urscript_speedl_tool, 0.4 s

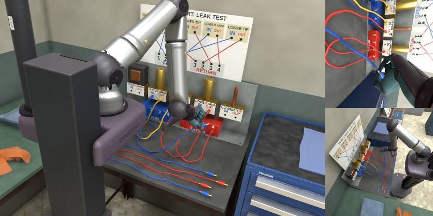R 210 638 1037, 72 69 8, -12 2 99, 3, tips 18 34 106, 19 58 107, 7 45 62, -10 43 55, -22 42 50. Base. Camera 802, 2 47 88, 100 -5 0

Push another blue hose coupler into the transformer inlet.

speedl(in_tool([0.093, 0.186, -0.102, -0.31, 0.04, -0.32]), a=5)
rq_move(255)
set_thumb([0.000, -0.005, 0.002])
set_index([-0.001, 0.004, 0.003])
set_middle([0.000, 0.000, 0.000])
set_ring([0.000, 0.000, 0.000])
set_little([0.000, 0.000, 0.000])
set_base([0.000, 0.000, 0.000])
